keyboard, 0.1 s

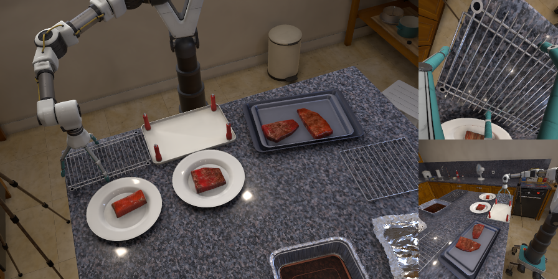R -567 1251 1055, -5 100 -2, 93 5 37, 175, tips 0 -98 198, 100 58 187, -99 57 188. Base. Camera 1258, -5 73 68, 100 7 0

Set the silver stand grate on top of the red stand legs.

> r3
